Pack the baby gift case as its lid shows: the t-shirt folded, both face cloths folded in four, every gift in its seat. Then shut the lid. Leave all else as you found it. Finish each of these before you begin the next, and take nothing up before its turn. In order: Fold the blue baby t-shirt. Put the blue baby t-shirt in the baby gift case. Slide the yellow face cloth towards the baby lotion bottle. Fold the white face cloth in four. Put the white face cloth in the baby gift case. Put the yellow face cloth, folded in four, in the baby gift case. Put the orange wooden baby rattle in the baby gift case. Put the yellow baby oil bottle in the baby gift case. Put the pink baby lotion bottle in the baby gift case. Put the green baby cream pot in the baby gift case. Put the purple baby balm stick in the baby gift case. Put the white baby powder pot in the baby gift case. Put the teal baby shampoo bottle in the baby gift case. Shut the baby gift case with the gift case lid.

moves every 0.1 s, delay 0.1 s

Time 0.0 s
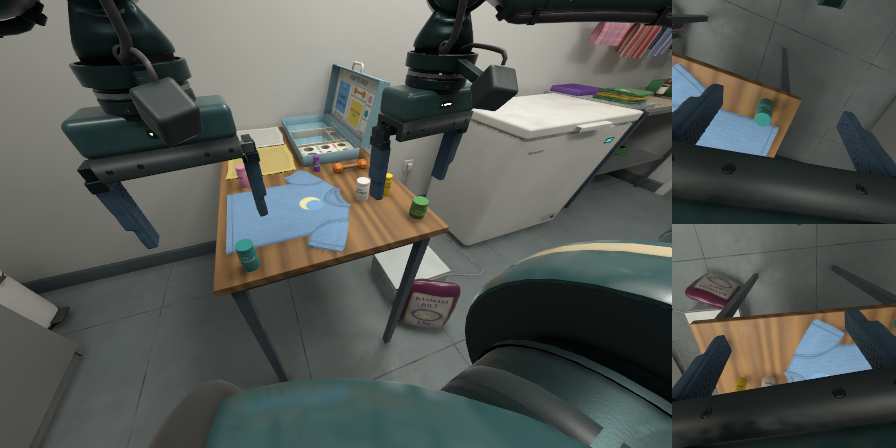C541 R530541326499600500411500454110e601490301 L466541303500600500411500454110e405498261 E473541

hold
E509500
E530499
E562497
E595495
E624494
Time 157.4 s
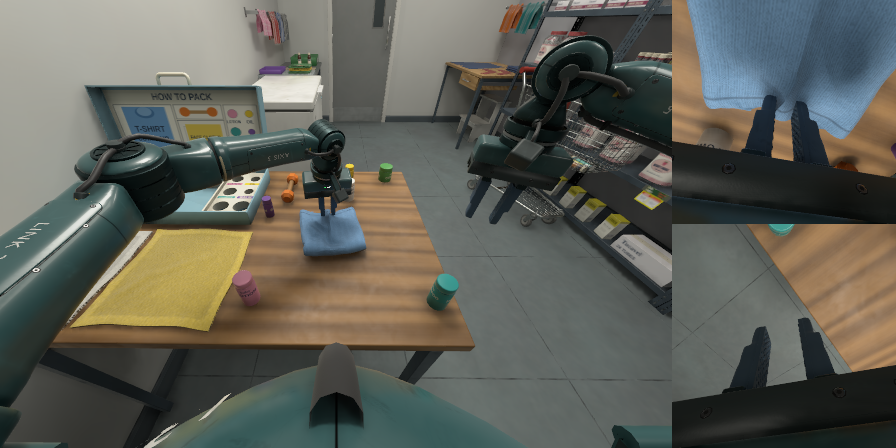C542 R567560329495600499409496541028e623525281 L498593371500598517401502486013e440534315 E500542

hold
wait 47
L500500500500500500497
hold
hold
hold
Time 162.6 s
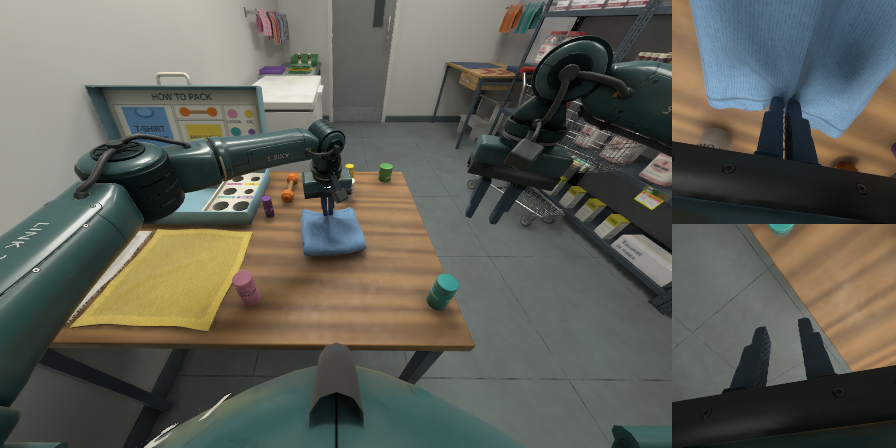C542 R567560329495600499409496541028e623525281 L498593371500599517401502486004e440534315 E500542

L500500500500500500495
hold
hold
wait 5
L500498500
L500495499
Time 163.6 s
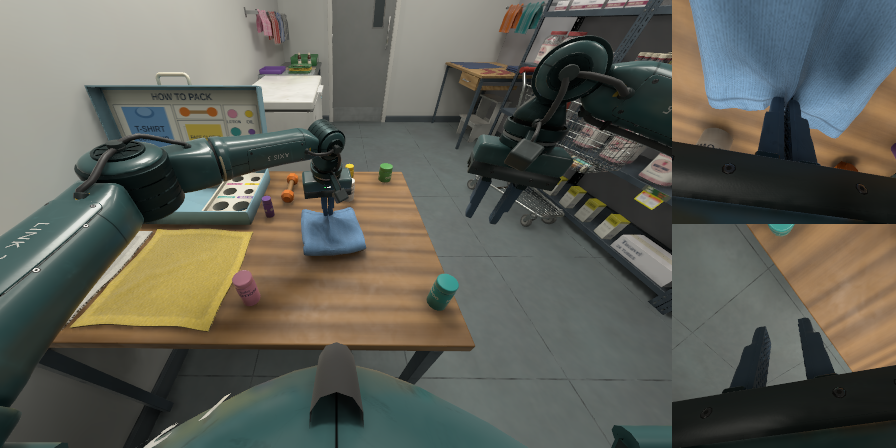C542 R567560329495600499409496541028e623525281 L498593371500599517401502486003e440534315 E500542

L501490498
L501487496
L501484495
L501483494
L501484492500500499500
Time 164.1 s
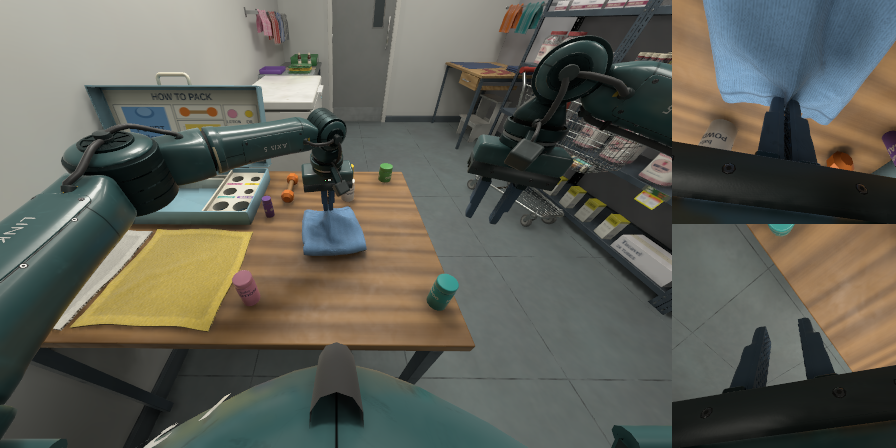C542 R567560329495600499409496541028e623525281 L499587370500598517401502486003e439531314 E500542

L501485490
L501485489
L501486489
L502487490e497488498
L502489491e497489498
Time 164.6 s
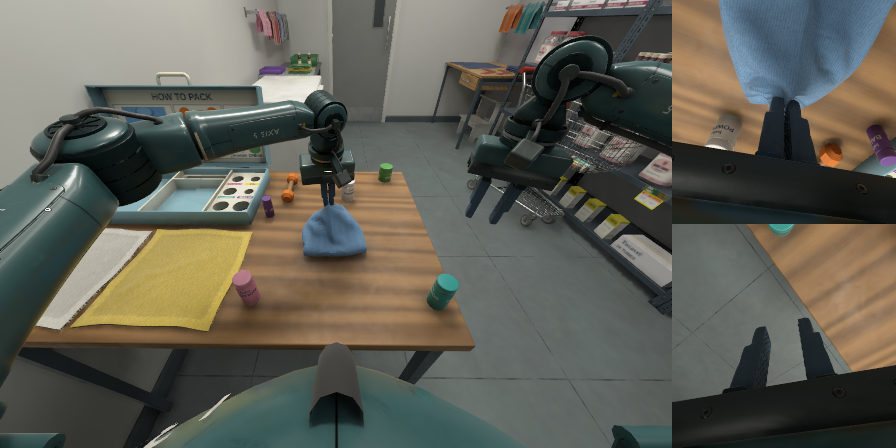C542 R567560329495600499409496541028e623525281 L499579364500598518401503486003e436526314 E500542

L501492493e498494499
L500495495
L500497498
hold
hold
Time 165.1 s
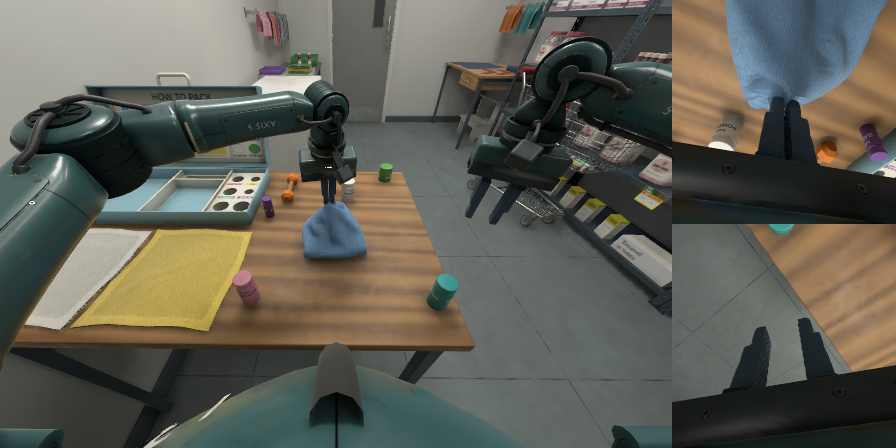C542 R567560329495600499409496541028e623525281 L500576362500598518401503486003e434523313 E500542

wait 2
L500498496
L501496493500501500500
L501492488499501500500
L502489482498501501500
L503485478498502501500
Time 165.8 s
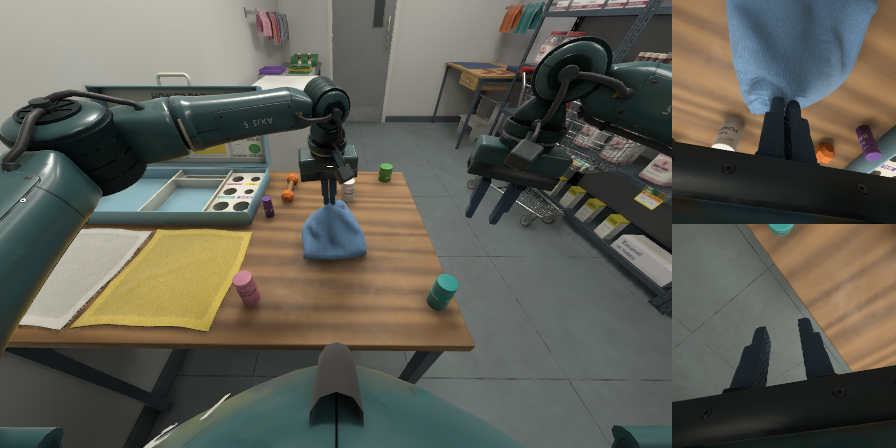C542 R567560329495600499409496541028e623525281 L500573358500599517401503487003e433522313 E500542

L503484474
L502487472499502500500
L502490471
L503495470500502501500
L503498470
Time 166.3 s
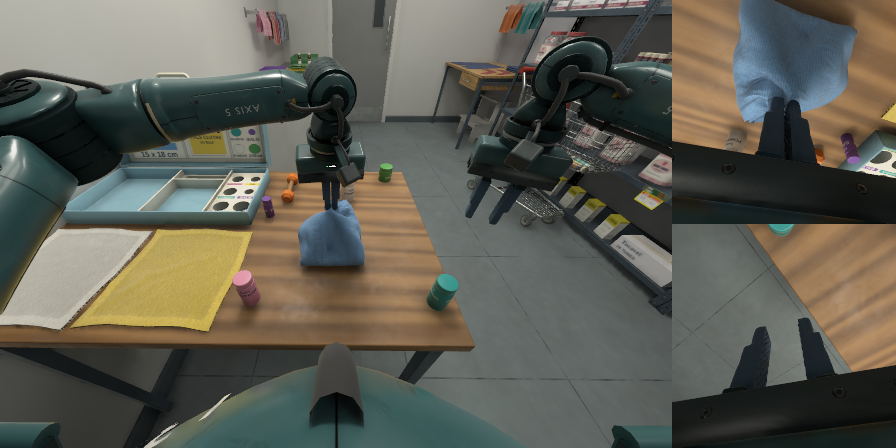C542 R567560329495600499409496541028e623525281 L501567343500599515400502491003e430518311 E500542

L502502470501502500500
L502505470501502500500
L502508471502502500500
L502511472502502500500
L502514473502501500500
